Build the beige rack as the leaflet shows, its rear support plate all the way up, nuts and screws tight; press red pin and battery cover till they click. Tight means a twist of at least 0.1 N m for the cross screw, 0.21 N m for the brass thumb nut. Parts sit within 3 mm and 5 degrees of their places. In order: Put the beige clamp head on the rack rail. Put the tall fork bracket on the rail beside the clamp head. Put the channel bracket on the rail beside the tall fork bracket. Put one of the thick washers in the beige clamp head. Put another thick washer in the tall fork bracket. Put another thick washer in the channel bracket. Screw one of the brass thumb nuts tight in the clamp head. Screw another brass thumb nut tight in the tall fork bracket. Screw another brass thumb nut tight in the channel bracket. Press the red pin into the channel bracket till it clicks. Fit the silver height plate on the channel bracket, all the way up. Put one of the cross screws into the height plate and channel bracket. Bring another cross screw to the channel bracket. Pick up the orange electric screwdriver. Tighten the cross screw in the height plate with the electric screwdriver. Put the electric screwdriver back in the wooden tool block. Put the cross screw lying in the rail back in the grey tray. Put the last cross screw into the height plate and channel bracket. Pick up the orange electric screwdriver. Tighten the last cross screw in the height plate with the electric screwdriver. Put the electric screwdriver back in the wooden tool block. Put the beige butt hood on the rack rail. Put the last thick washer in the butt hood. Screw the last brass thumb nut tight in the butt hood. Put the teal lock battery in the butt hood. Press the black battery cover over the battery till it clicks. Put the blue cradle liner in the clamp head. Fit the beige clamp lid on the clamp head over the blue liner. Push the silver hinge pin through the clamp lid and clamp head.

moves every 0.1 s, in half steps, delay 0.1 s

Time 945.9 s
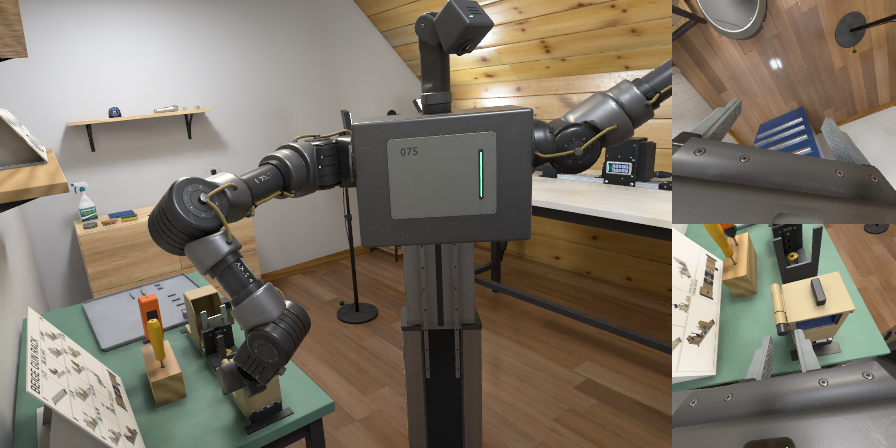C515 R439637460459565565585500553030e440540429 L671564416500600500599500487110e694483473

R547462426e568460464 L502500501
R546458428e582452465 L500500500
R544458431
R538464441
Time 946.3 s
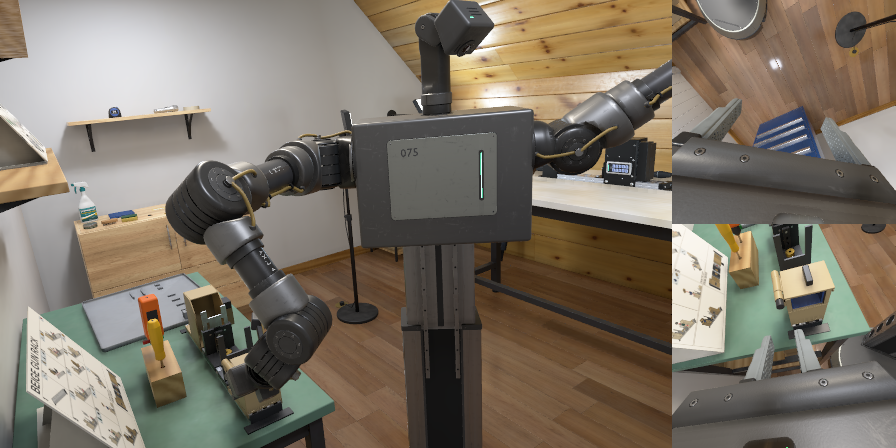C515 R448630446459565565585500553030e452533423 L672564416500600500599500488110e693484473

R527474456
R516486474
R505494491
hold
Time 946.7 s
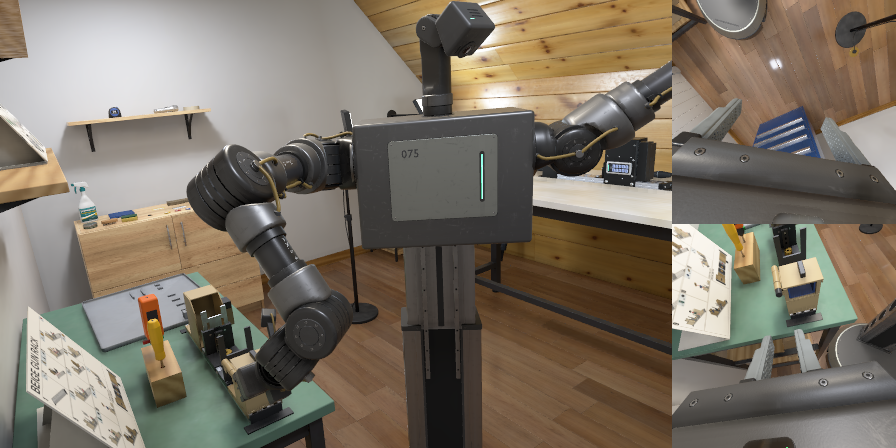C515 R454625437459565565585500553030e460529420 L672564416500600500599500488110e693484473

hold
hold
hold
hold
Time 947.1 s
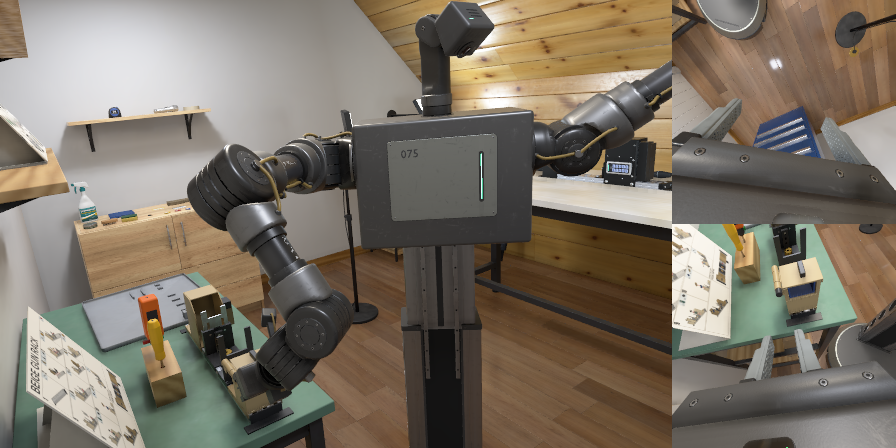C515 R454625437459565565585500553030e460529420 L671564416500600500599500488110e693484473

hold
hold
hold
hold
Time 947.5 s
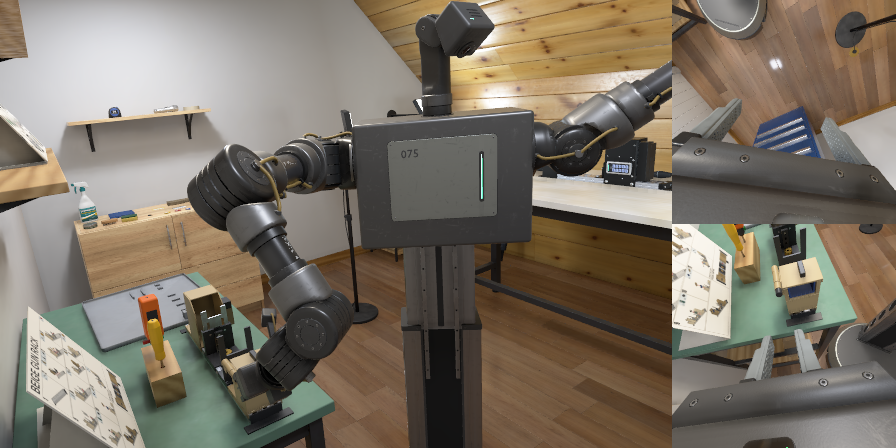C515 R454625437459565565585500553030e460529420 L672564416500600500599500488110e693484473

hold
hold
hold
hold
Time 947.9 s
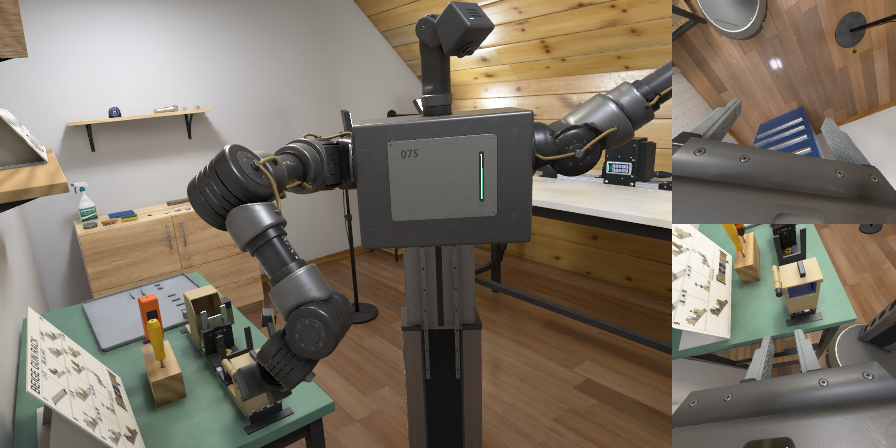C515 R454625437459565565585500553030e460529420 L672564416500600500599500488110e693484473

done
